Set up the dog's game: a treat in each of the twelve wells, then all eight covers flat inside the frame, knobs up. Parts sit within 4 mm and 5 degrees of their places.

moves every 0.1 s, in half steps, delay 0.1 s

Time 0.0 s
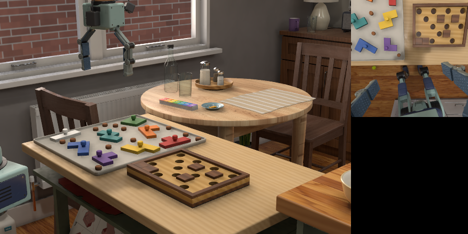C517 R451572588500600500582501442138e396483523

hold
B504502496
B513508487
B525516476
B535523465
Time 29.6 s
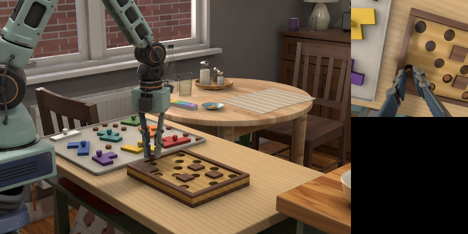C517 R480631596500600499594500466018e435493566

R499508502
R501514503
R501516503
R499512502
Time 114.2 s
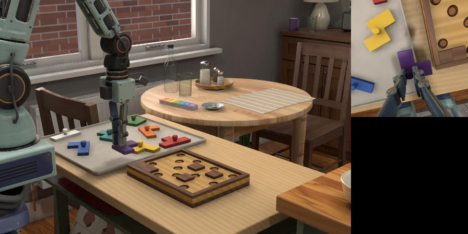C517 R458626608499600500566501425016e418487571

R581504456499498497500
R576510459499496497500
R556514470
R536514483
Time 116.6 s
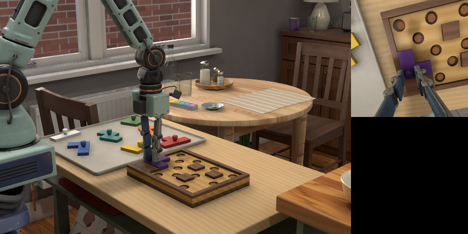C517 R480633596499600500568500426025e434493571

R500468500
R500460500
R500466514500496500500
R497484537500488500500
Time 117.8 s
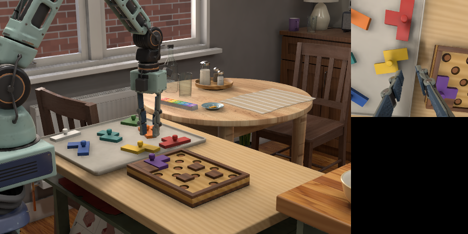C517 R477625630499600499590501456032e433496582

R492500598501470498500
R490500600500470500500
R489502599502470501500
R490504597503470499500
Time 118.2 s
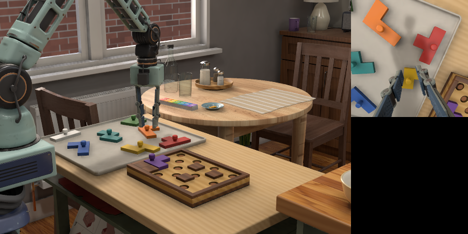C517 R475625651499600499597501477032e437503592

R491514595501470498500
R491528595501470498500
R492536579503476499500
R496530555503482499500
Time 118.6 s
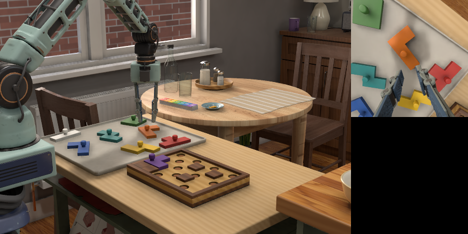C517 R472628672499600499600501500032e440514604

R497518529503490499500
R499508512
hold
hold
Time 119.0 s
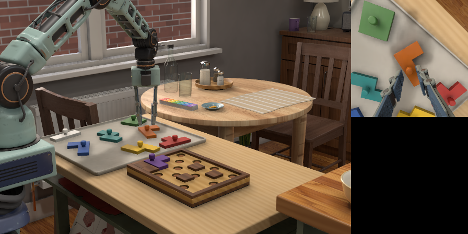C517 R472633680499600500600501508032e441520610

R500500500500500500500
hold
hold
R500510500
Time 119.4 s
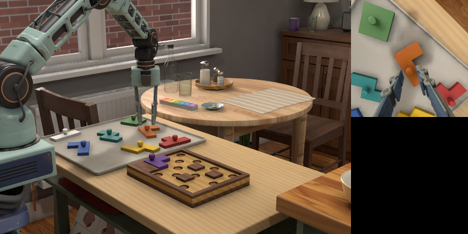C517 R472633680499600500600501508032e441520610

R498520499
R498526499
R500522500
R500514500
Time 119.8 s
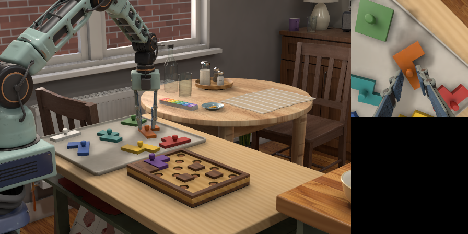C517 R471637680499600500600501508032e442522610

R500508500498500499481
hold
hold
hold
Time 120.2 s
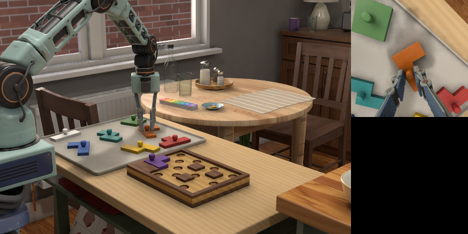C517 R472638680500600499600500508017e442523612

R501498498500502500500
R506486487500510500500
R516472472500522500495
R529452450500538500500
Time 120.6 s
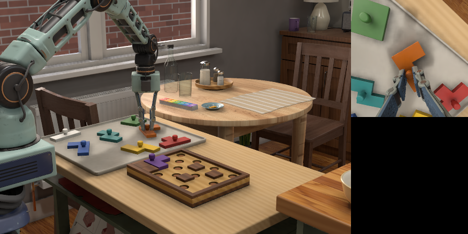C517 R472636678500600499600500503016e442522611

R539440432500552500500
R544438424500560500500
R547448420500564500500
R547468420499564502500
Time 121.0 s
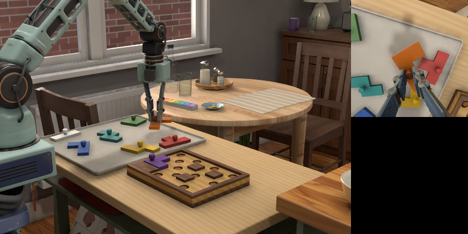C517 R481624664500600500593500464016e440511601

R545486419499564502500
R545496419500562500500
R545500422498562499500
R547500420498562499500
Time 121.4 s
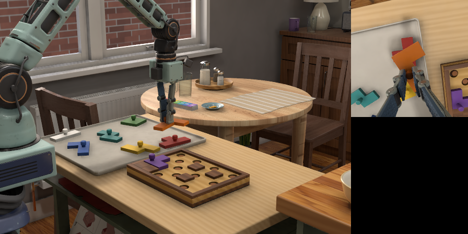C517 R491621646500600501566501425016e439505593

R547500420498562499500
R545500419500564500500
R545500419500564500500
R547500420498562499500
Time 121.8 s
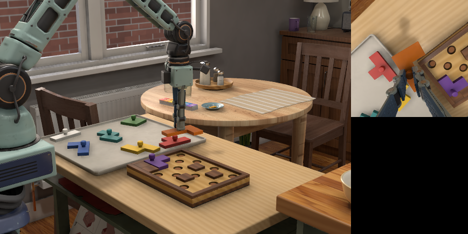C517 R501621629499600500522500403016e440503588

R545500422498562499500
R545500419500564500500
R545500419500562500500e518504476
R545500422498562499500
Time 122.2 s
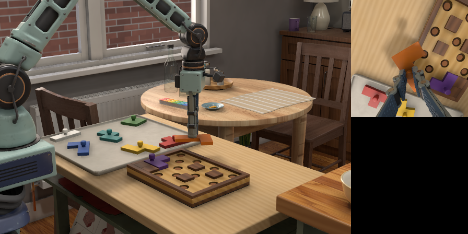C517 R511621611499600500475500403016e443503584

R547500420498562499500
R544500421500562500500
R545500419500564500500
R545504422498562499500
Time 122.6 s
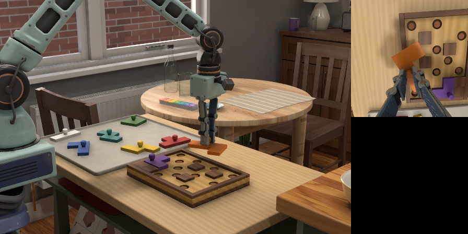C517 R521621594499600500433500426016e447505580

R541510429498556499500
R531514446499542497500
R519514465499528497500
R508508484498514499500
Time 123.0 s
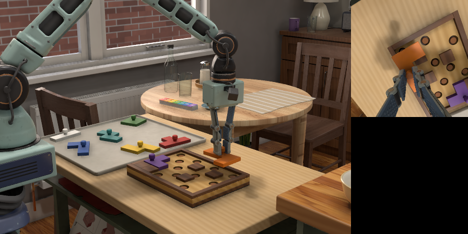C517 R529623581499600500412500453016e453509578

R503502495
hold
hold
R500514500503498499500
R500528500
